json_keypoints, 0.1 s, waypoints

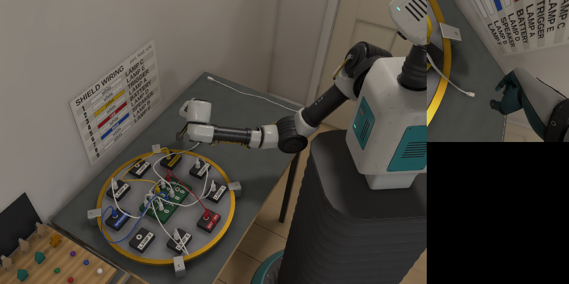R 471 -402 115, -38 -35 -86, 67 -74 0, 13, tips 15 27 125, 15 66 125, 6 43 75, -10 40 67, -21 39 60. Base. Camera 484 681 1142, -5 -69 -72, -100 7 0
{"arm": {"points": [516.9, -360.6, 218.0, 459.9, -389.9, 115.2, 482.3, -414.6, 115.2], "thumb": [15.0, 26.5, 124.6], "index": [15.2, 66.3, 125.3], "middle": [6.2, 43.4, 74.5], "ring": [-9.8, 40.1, 66.6], "little": [-21.5, 39.2, 59.9]}, "base": [0.0, 0.0, 0.000]}

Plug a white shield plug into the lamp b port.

{"arm": {"points": [515.8, -360.6, 182.0, 458.5, -389.7, 79.2, 481.0, -414.6, 79.3], "thumb": [15.1, 26.4, 124.6], "index": [15.0, 66.3, 126.0], "middle": [5.7, 43.5, 73.9], "ring": [-9.8, 40.9, 66.1], "little": [-20.9, 39.0, 59.1]}, "base": [0.1, 0.2, 0.001]}
